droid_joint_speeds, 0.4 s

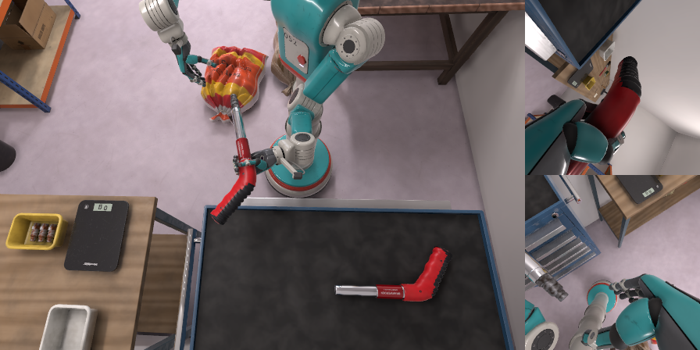R joints 100 44 -74 97 -69 93 -82, 323 -67 1112, -49 65 -58, 57 -26 -78, 54, tips 10 -1 82, 13 62 84, 3 63 83, -8 63 80, -18 64 70. L joints 26 -17 32 115 58 -63 118, 425 167 1115, 59 -26 76, -71 27 65, 1, tips 10 -26 79, 14 -40 80, 3 -34 78, -8 -36 79, -18 -39 71. Torso joints 404. Camera 516 388 1685, -18 -28 -94, -73 68 -6

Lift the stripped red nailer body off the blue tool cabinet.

[-0.03, -0.54, -0.08, -0.58, 0.12, 0.22, -0.24, 0.31, 0.000, 0.021, 0.000, 0.000, -0.014, 0.001, 0.000, -0.011, 0.000, 0.000, -0.011, 0.000, 0.000, -0.011, 0.003, -0.05, -0.01, -0.11, 0.06, -0.18, 0.19, 0.30, 1.00, 0.000, 0.000, 0.000, 0.000, -0.007, 0.007, 0.000, 0.000, 0.000, 0.000, -0.008, 0.002, 0.001, 0.004, -0.001, 0.000]
